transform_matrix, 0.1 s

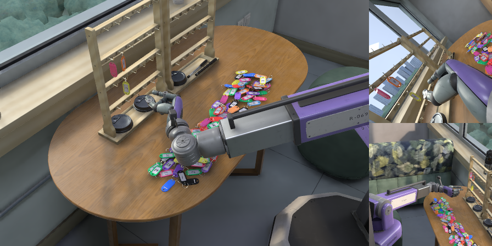R 724 -240 165, 72 -70 0, -70 -72 1, 4, tips 15 31 122, 16 64 123, 7 36 86, -9 32 78, -19 33 70. Camera 766 621 837, -12 -73 -67, -99 16 0
matrix: 0.004 -0.696 0.718 0.724 0.008 -0.718 -0.696 -0.240 1.000 0.009 0.003 0.165; gripper: 0.004; thumb: 0.015 0.031 0.122; index: 0.016 0.064 0.123; middle: 0.007 0.036 0.086; ring: -0.009 0.032 0.078; little: -0.019 0.033 0.070

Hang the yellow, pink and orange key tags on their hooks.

matrix: 0.004 -0.698 0.716 0.717 0.009 -0.716 -0.698 -0.234 1.000 0.009 0.004 0.167; ring: -0.008 0.031 0.077; little: -0.018 0.033 0.071
